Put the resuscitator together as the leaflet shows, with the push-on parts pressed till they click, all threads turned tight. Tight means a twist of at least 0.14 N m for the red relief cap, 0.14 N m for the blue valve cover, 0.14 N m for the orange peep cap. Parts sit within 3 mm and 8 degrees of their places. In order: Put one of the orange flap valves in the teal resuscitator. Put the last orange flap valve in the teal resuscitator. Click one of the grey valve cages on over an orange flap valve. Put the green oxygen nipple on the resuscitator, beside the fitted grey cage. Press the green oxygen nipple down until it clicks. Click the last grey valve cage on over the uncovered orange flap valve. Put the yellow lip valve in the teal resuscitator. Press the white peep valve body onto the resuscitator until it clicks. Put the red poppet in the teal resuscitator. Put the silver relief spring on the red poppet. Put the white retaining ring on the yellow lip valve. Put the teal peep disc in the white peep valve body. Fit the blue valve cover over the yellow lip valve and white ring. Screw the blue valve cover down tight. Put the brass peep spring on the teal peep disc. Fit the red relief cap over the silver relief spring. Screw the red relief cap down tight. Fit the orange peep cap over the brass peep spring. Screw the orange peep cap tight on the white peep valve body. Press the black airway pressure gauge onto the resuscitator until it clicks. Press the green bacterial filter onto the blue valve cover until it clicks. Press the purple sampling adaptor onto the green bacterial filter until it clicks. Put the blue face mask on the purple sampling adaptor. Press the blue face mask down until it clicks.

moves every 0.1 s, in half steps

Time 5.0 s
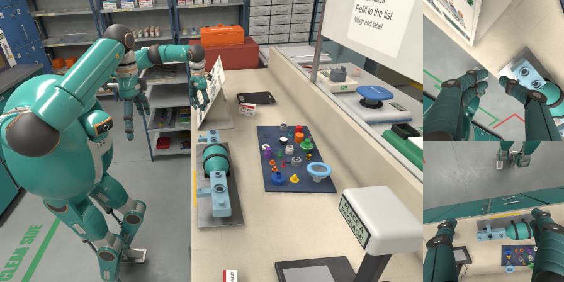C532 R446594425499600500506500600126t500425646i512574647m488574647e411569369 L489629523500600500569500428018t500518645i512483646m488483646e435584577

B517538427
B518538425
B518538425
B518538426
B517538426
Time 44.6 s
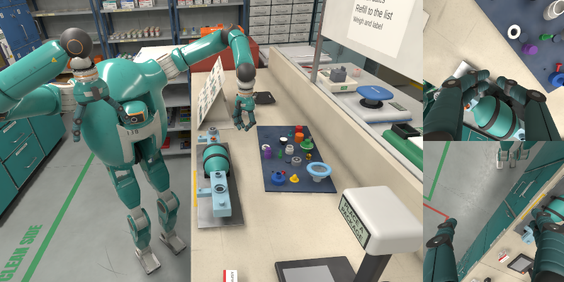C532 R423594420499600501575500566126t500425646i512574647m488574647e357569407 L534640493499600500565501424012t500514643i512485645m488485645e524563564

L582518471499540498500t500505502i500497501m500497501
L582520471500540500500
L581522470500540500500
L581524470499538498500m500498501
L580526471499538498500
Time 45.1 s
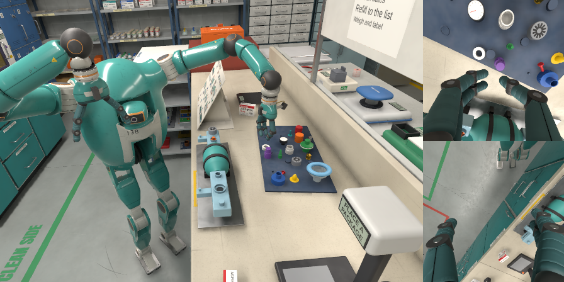C532 R423594420499600501575500566126t500425646i512574647m488574647e357569407 L558646485499600500531500405019t500519645i512483646m488482646e527571552

L575528475499536498500
L563528476499530498500
L546524483499522498500
L530520489499516498500
L519514495
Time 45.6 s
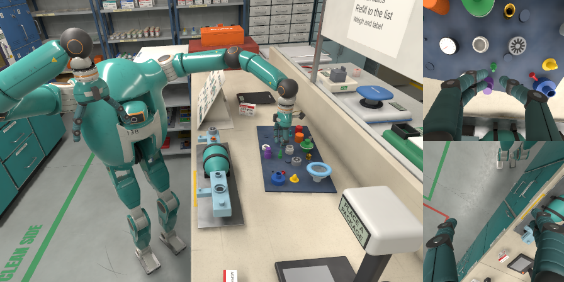C532 R423594420499600501575500566126t500425646i512574647m488574647e357569407 L571652481499600500510500401020t500519645i512483646m488482647e527581540

L510510497502504499500
L504506499
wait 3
L500500500
hold
hold
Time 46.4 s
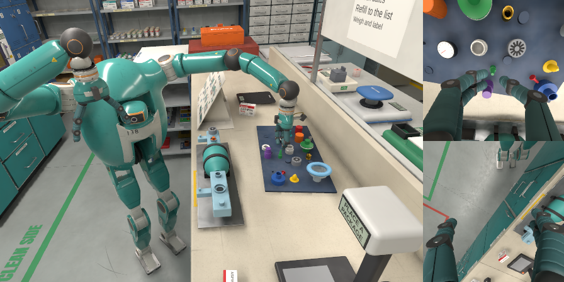C532 R423594420499600501575500566126t500425646i512574647m488574647e357569407 L572654480500600501508501400020t500519645i512483646m488482647e527583538

L500514500497500500500
L500530500
L498544501
L499548498t500497500i500503500m500504500
L497546500t500496500i500504500m500505500e499518493
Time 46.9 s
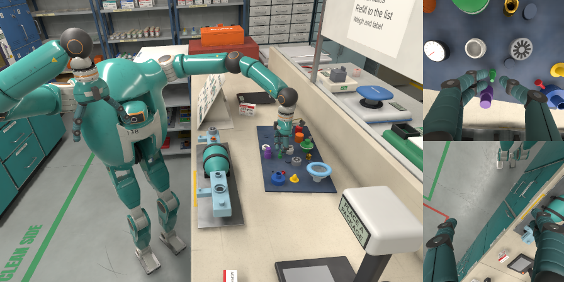C532 R423594420499600501575500566126t500425646i512574647m488574647e357569407 L572662480500600500508500400019t500518645i512483646m488483647e527587538

L499534498t500496500i500504500m500505500e499512493
L500518500t500496500i500504500m500505500e499506496
Lt500496500i500504500m500505500
Lt500496500i500504500m500505500
Lt500499500i500499500m500501500
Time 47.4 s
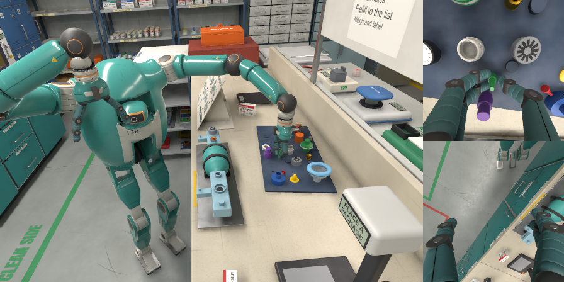C532 R423594420499600501575500566126t500425646i512574647m488574647e357569407 L572666480500600499508499400008t500513646i512488647m488489647e527588537

Lt500497498i500502499m500503498
Lt500494497i500505498m500505497
Lt500492496i500507497m500507497
Lt500494497i500505498m500505498
L500498500t500494498
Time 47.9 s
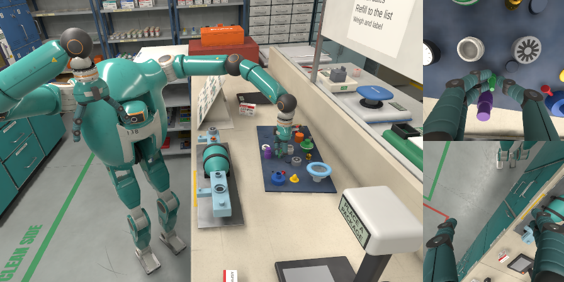C532 R423594420499600501575500566126t500425646i512574647m488574647e357569407 L572667480500600499508499400006t500512645i512489646m488490646e527588537

L500484500
L498468501
L488442502501500502500
L473426504t500493497
L442428511i500505498
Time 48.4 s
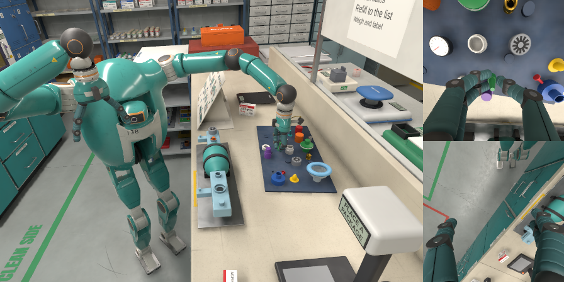C532 R423594420499600501575500566126t500425646i512574647m488574647e357569407 L569655481500600500508500400006t500512645i512489646m488490646e527581540

L414448518m500505498
L398462521500502500500
L396468521
L393472521
L393476521e489464534
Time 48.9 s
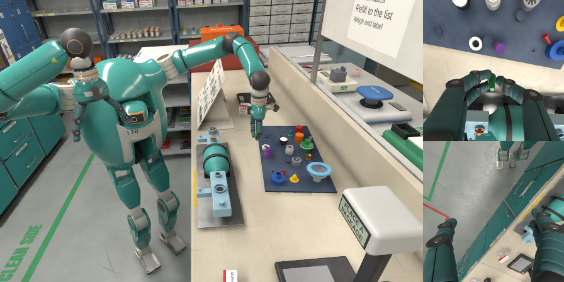C532 R423594420499600501575500566126t500425646i512574647m488574647e357569407 L543644485500600499508499400006t500512645i512489646m488490646e526569556

L390480520
L390482520
L391484522501502502500
L393484521
L393488521
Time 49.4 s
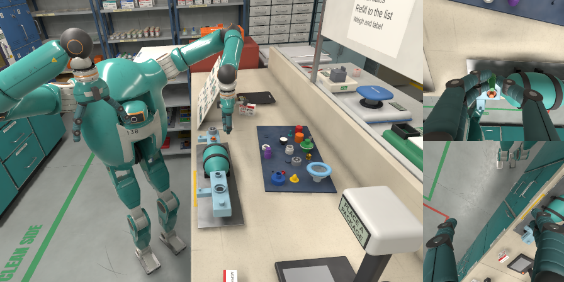C532 R423594420499600501575500566126t500425646i512574647m488574647e357569407 L514640491500600500507500400006t500512645i512489646m488490646e523562562

L394492519e490478490
L404496519e490480485
L417500516e490480482
L439504511e495488484
L461508509
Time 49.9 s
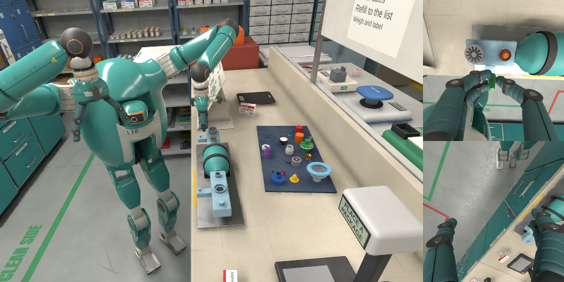C532 R423594420499600501575500566126t500425646i512574647m488574647e357569407 L490639495500600500507500400006t500512645i512489646m488490646e521557558

L478510505
L488508502
hold
L500502500500502500500
L500502500
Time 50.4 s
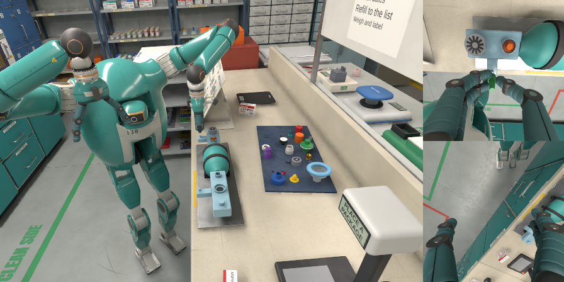C532 R423594420499600501575500566126t500425646i512574647m488574647e357569407 L487641495500600500506500400006t500512645i512489646m488490646e521557556

hold
hold
hold
L500506500497500500500
L498512501496500501500
L500518503494500499500
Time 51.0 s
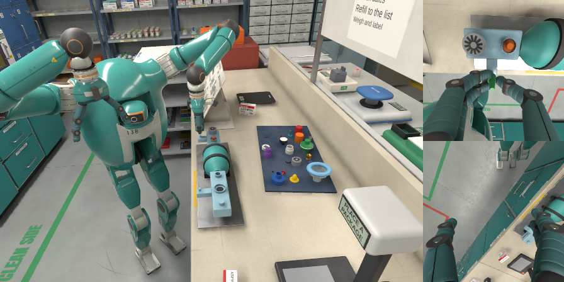C532 R423594420499600501575500566126t500425646i512574647m488574647e357569407 L487643495500600498506498400006t500512645i512489646m488490646e521558557

L500518503494500499500
L498518501
L500516500
L500514500
L500512500
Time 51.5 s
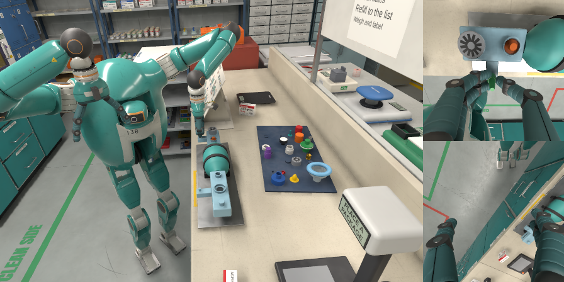C532 R423594420499600501575500566126t500425646i512574647m488574647e357569407 L487647495500600496506496400006t500512645i512489646m488490646e522560557

hold
hold
hold
Lt500496499i500503499m500503499
Lt500501500i500501500m500501500
Lt500502500i500498500m500498500
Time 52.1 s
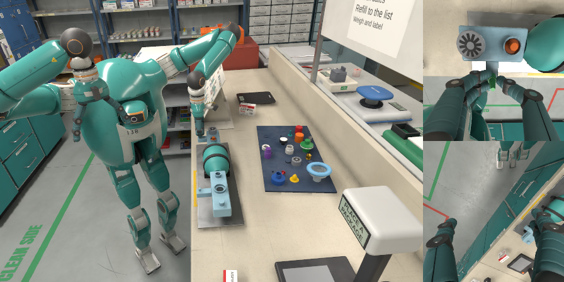C532 R423594420499600501575500566126t500425646i512574647m488574647e357569407 L487647496500600496506496400008t500514645i512489646m488490646e522560556

Lt500502500i500497500m500497500
Lt500503500i500496500m500496500
Li500496500m500496500
Lm500496500
Lt500502500i500498500m500497500
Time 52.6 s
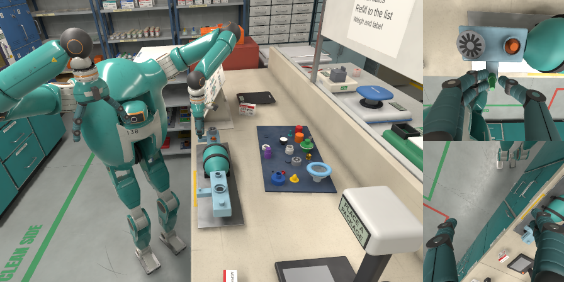C532 R423594420499600501575500566126t500425646i512574647m488574647e357569407 L487647496500600496506496400015t500517645i512484646m488485646e522560556

hold
Li500499500m500498500
Lt500501500
hold
L500488500
L500468503503500500500
L499456508506500501500
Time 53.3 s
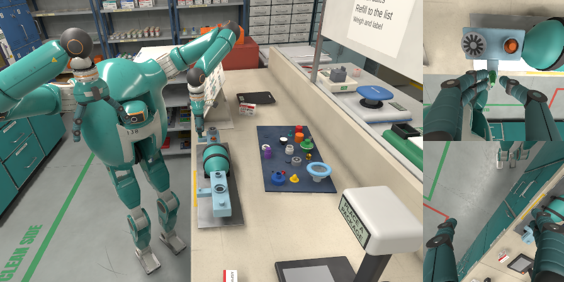C532 R423594420499600501575500566126t500425646i512574647m488574647e357569407 L487643496500600497506497400019t500519645i512483646m488482646e522559558

L500458518506500501500
L501470523504500499500
L499488521
L499500514
hold
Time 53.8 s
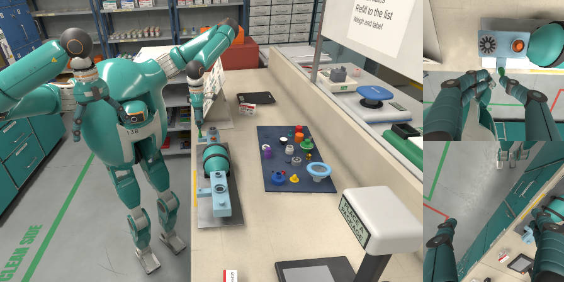C532 R423594420499600501575500566126t500425646i512574647m488574647e357569407 L486638501500600499506499400019t500519645i512483646m488482646e521557563

hold
hold
L500504500
L500510500
L500514500
L498518501
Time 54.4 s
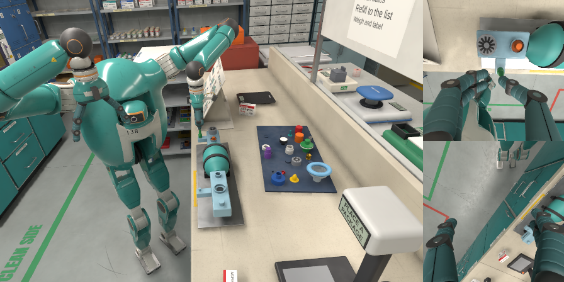C532 R423594420499600501575500566126t500425646i512574647m488574647e357569407 L486639500500600499506499400017t500516644i512483646m488482646e521557563

L500520503
L501522504t500504502
L499522506t500505503
L499524508t500506504
L499524508t500508505
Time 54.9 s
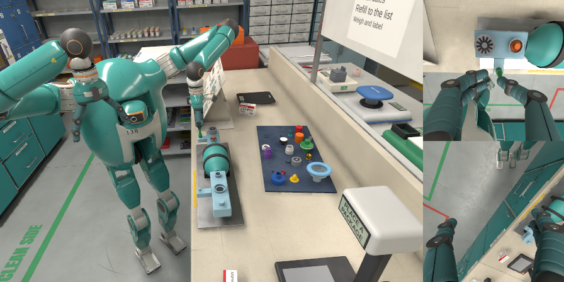C532 R422595420499600501575500566126t500425646i512574647m488574647e357569407 L486639500501600497506497400015t500514643i512483646m488482646e521558562

hold
L499526508t500510505
Lt500511506
Lt500512506
Lt500513506
Lt500514506
Lt500514506
Lt500515506
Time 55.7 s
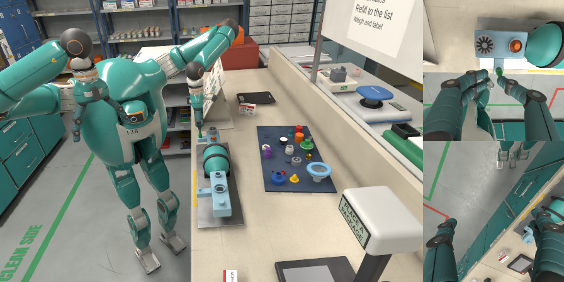C532 R422595420499600501575500566126t500425646i512574647m488574647e357569407 L486639500501600496506496400016t500515644i512483646m488482646e521558563

L499518508t500516506
L499500508t500517506
L499494506t500516506
L499496498
Lt500494498
